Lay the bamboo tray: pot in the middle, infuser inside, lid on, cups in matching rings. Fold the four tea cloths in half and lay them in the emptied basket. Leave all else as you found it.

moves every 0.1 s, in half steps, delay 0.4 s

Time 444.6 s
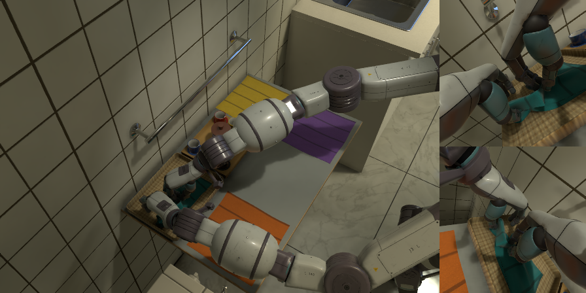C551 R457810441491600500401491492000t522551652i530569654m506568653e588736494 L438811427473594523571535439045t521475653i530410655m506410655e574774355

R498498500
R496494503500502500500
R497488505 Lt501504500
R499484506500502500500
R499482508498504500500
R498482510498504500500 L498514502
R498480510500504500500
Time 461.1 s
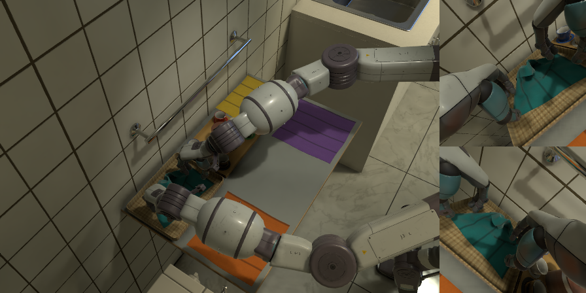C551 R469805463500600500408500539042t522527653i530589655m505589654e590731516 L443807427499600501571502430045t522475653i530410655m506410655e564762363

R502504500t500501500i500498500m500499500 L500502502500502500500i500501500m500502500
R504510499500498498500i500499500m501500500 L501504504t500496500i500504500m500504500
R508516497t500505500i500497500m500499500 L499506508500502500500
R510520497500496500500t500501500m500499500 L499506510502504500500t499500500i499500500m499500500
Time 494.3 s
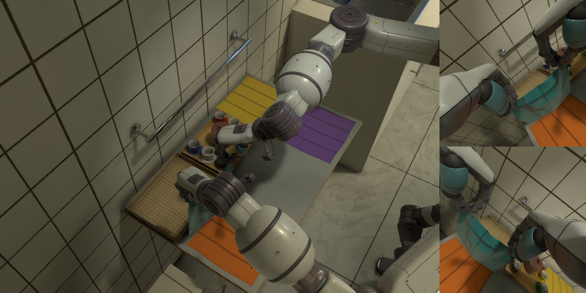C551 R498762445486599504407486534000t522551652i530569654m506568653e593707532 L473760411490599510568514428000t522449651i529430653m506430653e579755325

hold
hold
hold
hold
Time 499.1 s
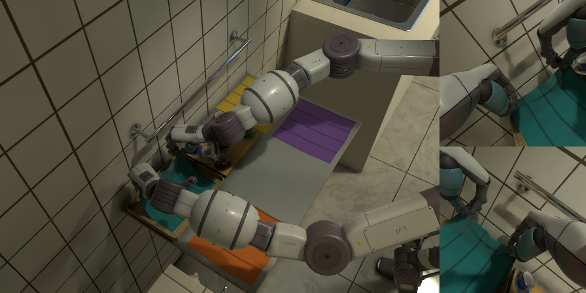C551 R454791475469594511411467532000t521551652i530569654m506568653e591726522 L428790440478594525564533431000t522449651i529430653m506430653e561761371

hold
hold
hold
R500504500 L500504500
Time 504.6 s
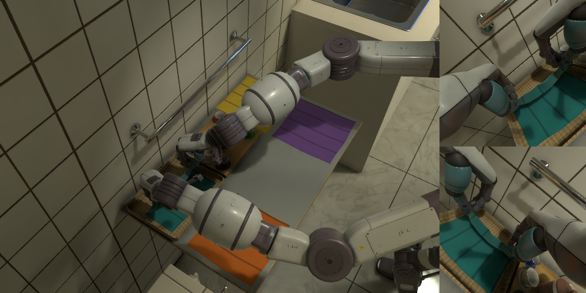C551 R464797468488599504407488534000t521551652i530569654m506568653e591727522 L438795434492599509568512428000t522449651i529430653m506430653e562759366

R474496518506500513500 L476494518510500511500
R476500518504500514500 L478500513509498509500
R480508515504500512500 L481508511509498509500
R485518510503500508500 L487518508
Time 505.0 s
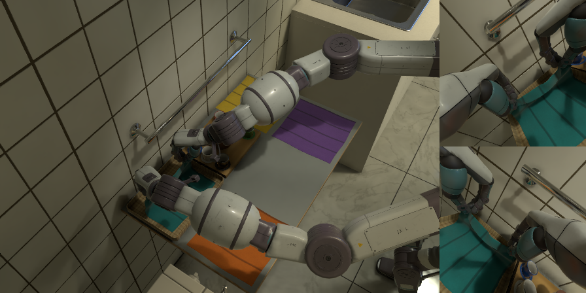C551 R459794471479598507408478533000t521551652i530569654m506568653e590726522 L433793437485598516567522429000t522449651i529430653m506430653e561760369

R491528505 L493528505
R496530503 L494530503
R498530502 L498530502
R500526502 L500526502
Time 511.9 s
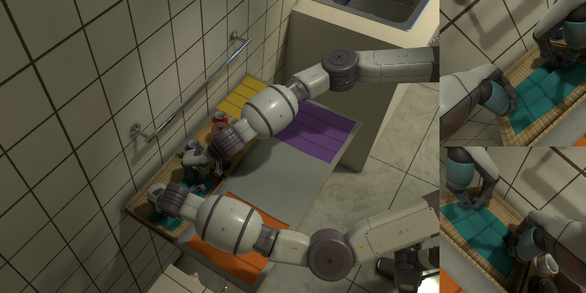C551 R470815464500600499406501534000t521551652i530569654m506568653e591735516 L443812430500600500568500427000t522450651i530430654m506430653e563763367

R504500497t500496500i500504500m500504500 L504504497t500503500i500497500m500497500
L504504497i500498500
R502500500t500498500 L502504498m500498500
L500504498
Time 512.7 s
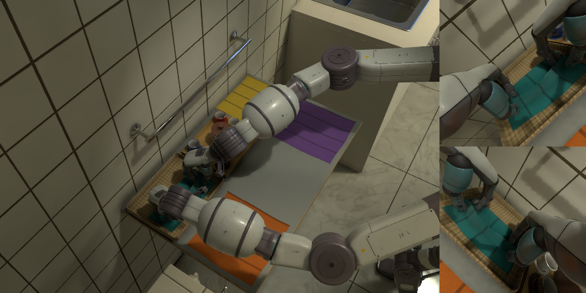C551 R472814463500600499406501534020t521538653i530578655m506578655e591734518 L445813429500600500568500427021t521463653i530421655m506421654e564764365

R500498500 L500498500t500499500m500501500
R498496500e502512500 L498496500
R498494500e504516499 L498492500
R498494502t500501500i500499500m500499500e502512500 L498492502t500499500i500501500
R495492505e500504498 L496490503m500501500
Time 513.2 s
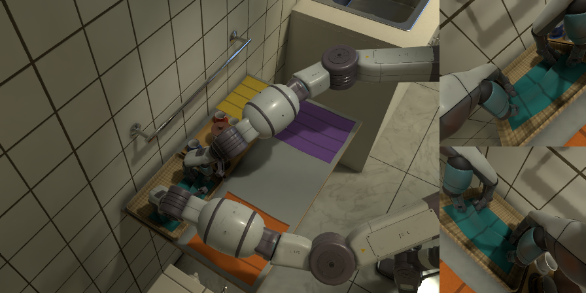C551 R472814463501600499406501534020t521537653i530578655m506578655e591734518 L445814429500600500568500427021t521463653i530421655m506421655e564764365

R493496505502500500500 L497494505
R491498505 L495496505i500501500
R491500505t500501500i500499500 L493498505
R491502505m500499500 L493500505t500499500i500501500m500501500
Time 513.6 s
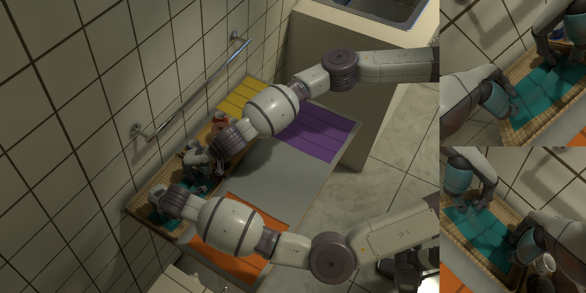C551 R471812463501600499406501534020t521538653i530578655m506578655e592736518 L444812430500600500568500427020t521462653i530422655m506422655e564764366

R491504505 L495502507i500501500
R494508503t500501500 L497508505m500501500
R496510501 L498508502
R498508500 L500508500
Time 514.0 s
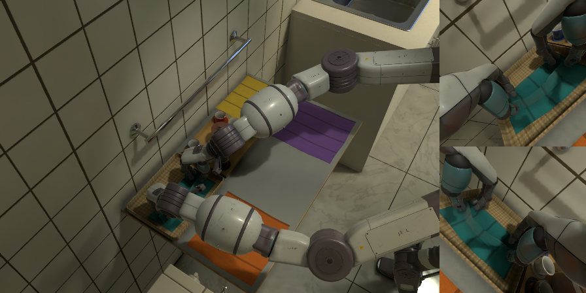C551 R469812464501600500406501534018t521539653i530577655m506578655e591736516 L443811430500600500568500427018t521461653i530423655m506422655e563763367

R500506500 L500508500
R500504500
L500502500
R500502500
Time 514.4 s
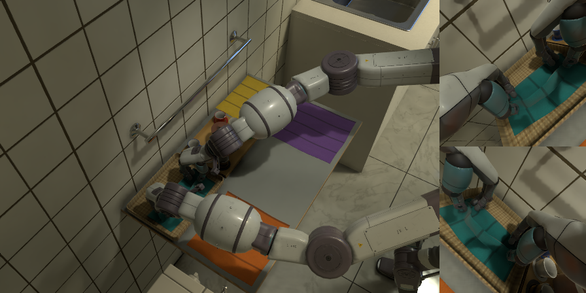C551 R468814465501600500406501534016t521540653i530577655m506577655e591737515 L442813431500600500568500427017t522461653i530424655m506423655e563762369

R500502500
hold
hold
hold
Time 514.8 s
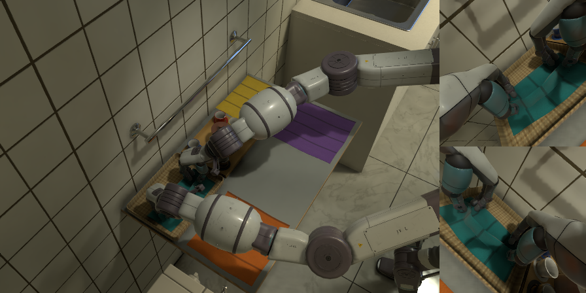C551 R468815465501600500406501534016t521540653i530577655m506577655e591738514 L443814431500600500568500427017t522461653i530424655m506423655e563763369

R500502500 L500502500
R500504500 L500504500
R500504500
R500504500 L498504500
hold
R500504500 L500504500
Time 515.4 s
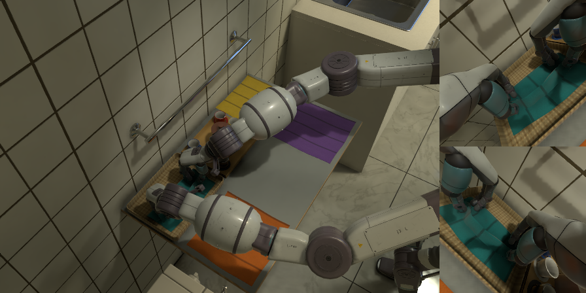C551 R468815465501600500406500534016t521540653i530577655m506576654e591738514 L443814431500600500568500427017t522461653i530424655m506423655e563763369

hold
hold
Rt500499500
hold
hold
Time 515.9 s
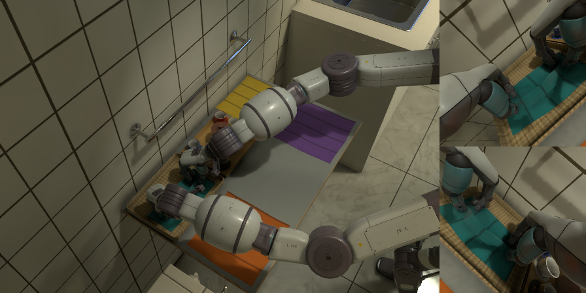C551 R468815465501600500406500534015t521540653i530577655m506576654e591738514 L442814431500600500568500427016t521460653i530424655m506424655e563763370

hold
R498504500
R498504500498500498500 L498504500500500498500
R498504500497500496500t500499500 L498506500497500496500
L498506500497500496500
R500504500500500498500
R500504500
Rt500498501
Rm500501501 L500506500
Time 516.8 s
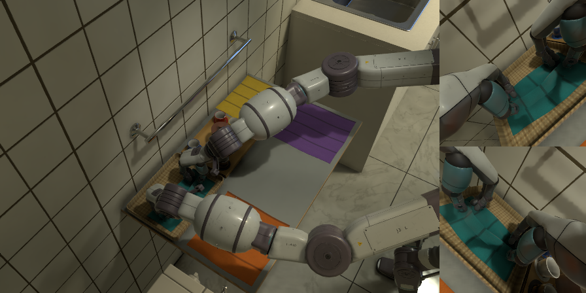C551 R468816465502600499406502534015t521540653i530577655m506576654e591738513 L442814431501600499568499427016t522460653i530424655m506424654e562762371

hold
Ri500499500 Lt499499500
Lm499500500
Rm500502500 Li501500500
hold
Lt499500500
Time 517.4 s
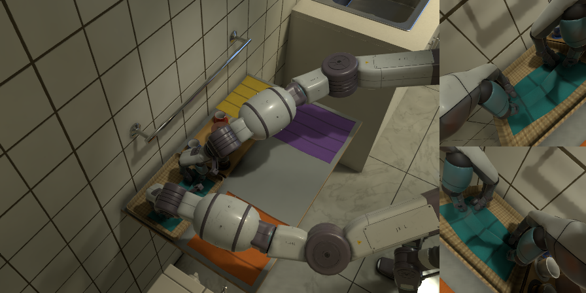C551 R468816465503600499406503534015t521540653i530576655m506576655e591738513 L442814431501600499568498427016t521460653i530424655m506424654e562762371

R500506500t500495501i500502500m500504501 L502506500t500502500i500498500m500498500
R502506498t500496500i500501500m500503501 L504506497t500501500i500499500m501499500
R504504497t500493500i500505500m499506501 Lt500505500i500496499m501495500
R504504497t500495500i500502500m499503501 L504506497t500503500i500498499m501498500
R504504497t500493500i500505499m500506500 L504506497t500507500i500495500m500495501
R502504498t500496500i501503500 L503506495i499498501m500496501
R502504498t500495500i501507500m500508500 L505506495t500509501i500496501m500492501
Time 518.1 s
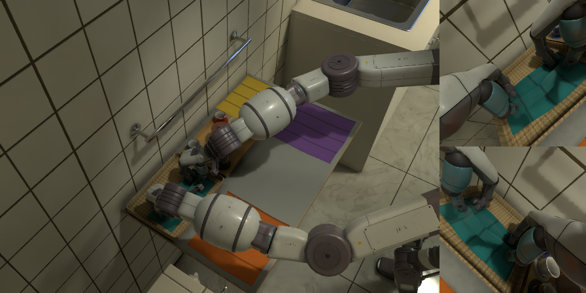C551 R468816465503600499406503534018t521539653i530577655m506578654e591738513 L443814431501600499568498427017t521460653i530423655m506423654e562762371

R504504497t501500500i500503501 L506506497500500500500i500498500m500494500
R504504497500500500500t500499500i500505500m500508501 L504508497t501508500i500495500m500492500
R502504498i499503500 L504508497i500496500m500493501
R502506498500500500500 L502506498i500496500
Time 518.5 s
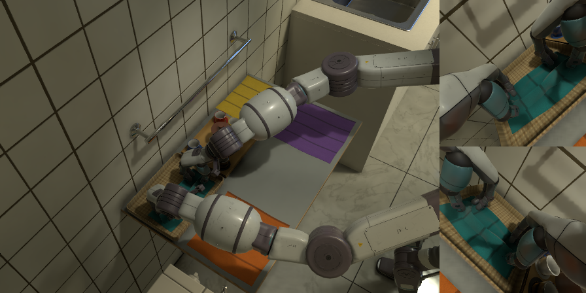C551 R469816464503600499406503534030t521532653i530582654m506582654e591738514 L443814431501600499568498427027t521466653i530419654m506419654e563763370

Lm500495501
Ri500502500m500505501 Lt500495500i500502500m500499500
Rt500504499i500499500m500501500 Lt500489499i500506499m500502500
Rt501507499i500496500m500498500 Lt501484497i500509498m500505499
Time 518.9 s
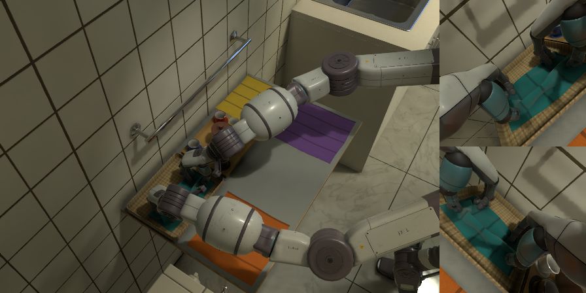C551 R470816464502600499406502534036t521531653i530587654m506588654e591738515 L444814430501600499568499427039t522473653i530415654m506412654e564764368

Rt501511498i500493499m500496500
R498504500i500493499 Lt500494499i500504500
Lt499501501i500500501
Rt500499500i500499500 L502504500t499504502i500498501m500500501
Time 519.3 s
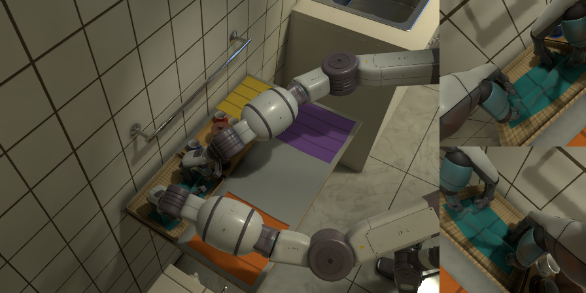C551 R470816464502600500406502534035t521532653i530587654m506589654e591738515 L444814430501600499568499427033t522468653i530417654m506412654e564764368

Rt499499501m500499500 Lt500502501i500499501m500501501
hold
Rt500499500 Li500501500m500502500
Rt500501500i500499500m500498500
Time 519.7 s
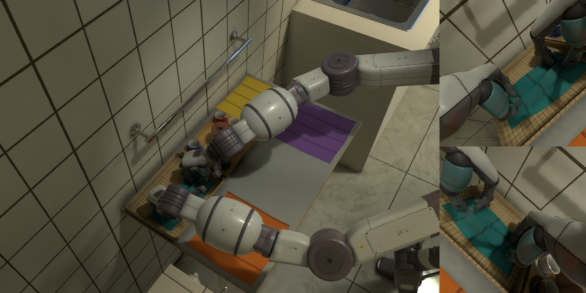C551 R470816464502600500406502534021t522542651i529580654m506586654e591738515 L444815430501600499568499427021t522460651i530422653m506416653e564764368

Rt500500501
R502504500t500497501i500502501m500500501 L502506498t500503501i500497501m500499501
Rt500493501i500504501 Lt499505501i500495501
R504504497t500487501i500508501m500505501 L504506497500500500500t499510501i500490501m500495501
R504504497500500500500t499493500i500503500m500500501 L504506497t500506501i500495501m500499501
Rt500493500i500505500m500503500 L504506497t500508500i500493500m500496500
R502504498t500497500m500501500 L504506497t500505500i500497500m500498500
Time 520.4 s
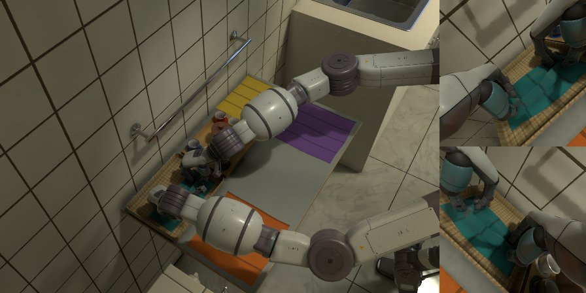C551 R470816464502600500406502534021t522540652i529580654m506584653e591738515 L444814430501600499568499427021t522461652i530422654m506417654e564764367

Rt500495500i500505500m500505500 Lt500508500i500493500m499495500
R502504498t500497500i501503500m501503500 L504506497t500505501i500495500m499497501
R504504497500500500500t500493500i501506500m501507500 L504506497502500500500t500508501i500492500m500494501
R504504497t500495501m500505501 L503506495
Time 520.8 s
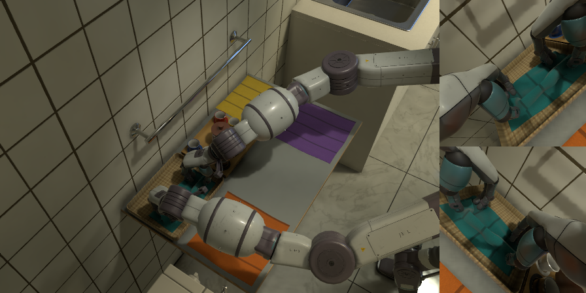C551 R471816463502600500406502534035t521530653i529586654m506586654e591738516 L445814429500600499568499427034t521469653i530415655m506414654e564764366

Rt500492500i500507500m500508501 Lt501509500i500495500m500491500
R502504498500500500500t500493500i500507500m500508501 L502508498t501510500i500498500m500491500
Rt500493500i500504501m500508501 Lt501509500i500499500m500492500
Ri500500501m500506501 Lt500507500i500501500
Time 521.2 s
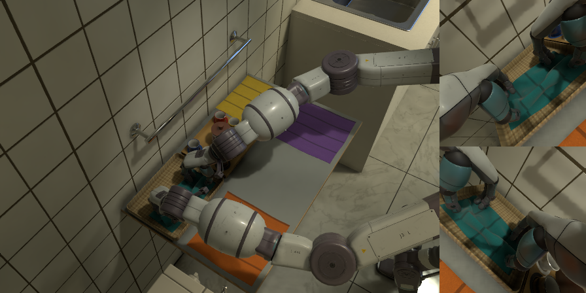C551 R472816463502600500406502534043t522526653i530590654m506590654e592738516 L446814429500600500568500427044t521474653i530408655m505411654e565765365

Rt499498500i499500500m500505501 L500506498t500504500i500501500m500495500
R498502500t500506499i500498499m500500501 L500504498t500494500i500502500m500501500
Rt500512499i500496499m500497500 Lt500488499i500505500m500504500
Rt501516498i500493499m500495499 Lt500483498i500507499m500506499
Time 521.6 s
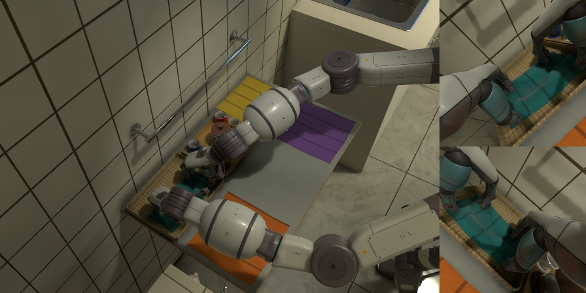C551 R472816463501600500406501534058t522518653i530598654m506596654e592738517 L446814429500600500568500427058t522482653i530404655m506402654e565765364

R498504500m500495499 Li500506499
Rt500506500m500496500 Lt500493499m500504500
Rt500500501 Lt500500501
Rt499497501i500500501m500498501 Lt500502501i500500501
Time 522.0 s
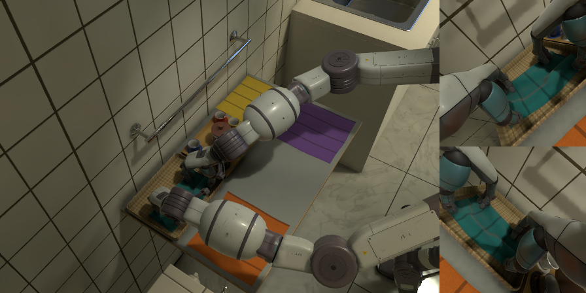C551 R472816463501600500406501534057t521519653i530596654m506598655e592738517 L446814428500600500568500427058t522482653i530405655m506401654e565765364

Rt500498501i500499501
Rt500499500m500497500 Lt500501500i500501500m500502500
Rt500501500i500498500
Rt500501500 L500500500i500501500
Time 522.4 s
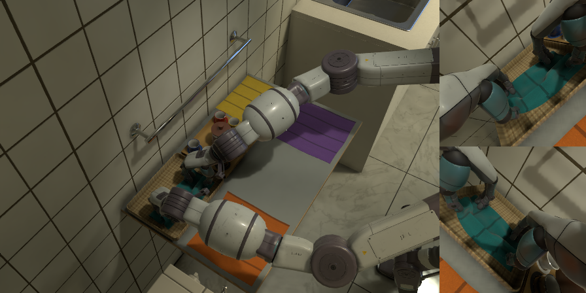C551 R472816463501600500406501534039t522532652i530590654m506592654e592738517 L446814428500600500568500427038t522468652i530412654m506407654e565765364

Rt500499500i500499500 Lt500502501
L498498500i500499501
L498492500i500499500m500500501
L500486500
Ri500501500 L500484500m500501500
L498484500t500505500i500497500m500499500
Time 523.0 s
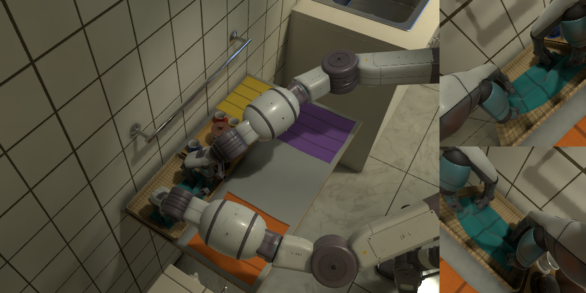C551 R472816463501600500406501534038t522531653i530589654m506589654e592738517 L446814428501600500568500427038t522470652i530413654m506409654e565765364

Rt500499500 L498484502t500508500i500493500m500496500
L498490502m500495500
hold
Lt500502500
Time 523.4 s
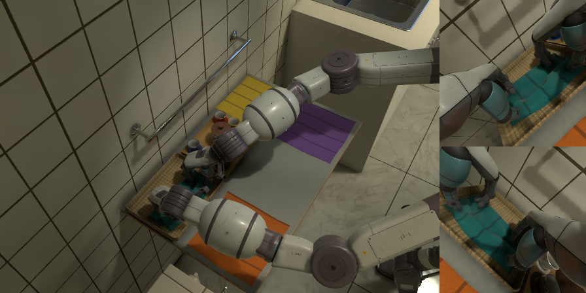C551 R472816463501600500406501534039t522530653i530589654m506589654e592738517 L446812428501600500568500427040t521471653i530412654m506409655e565765364

R500500500 L500500500
L500498500
L498494502
L498490502
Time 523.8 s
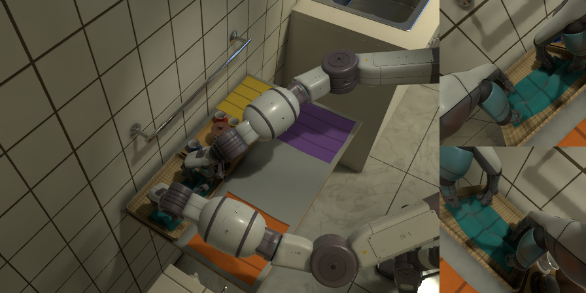C551 R472816463501600500406501534040t522529653i530589654m506589654e592738517 L446809429501600500568500427053t521479653i530405654m506405654e565764364

L498488502
L500488502
L500490502
L498494500
L498498500
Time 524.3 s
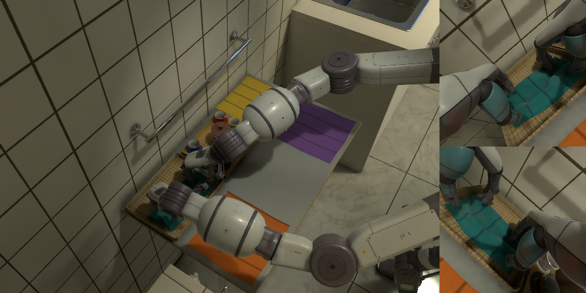C551 R472816463501600500406501534040t522529653i530589654m506589654e592738517 L446808429501600500568500427054t521479653i530405654m506405654e564763364

hold
hold
Lt500499500
Lt500497500i500503500m500503500
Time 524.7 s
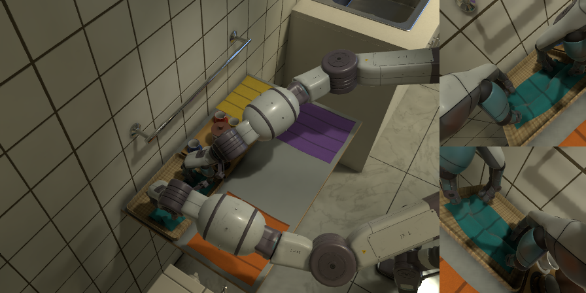C551 R472816463501600500406501534040t522529653i530589654m506589654e592738517 L446806429501600500568500427054t521479653i530405654m506405654e564762364

L498504502t500496500i500502500m500501500
L498510502500500502500t500499500i500501500
L498512502t500497500i500503500m500503500
L498514500502500502500t500496500i500504500m500505500
L498514502502500502500i500504500
L498516502t500501500i500499500m500499500
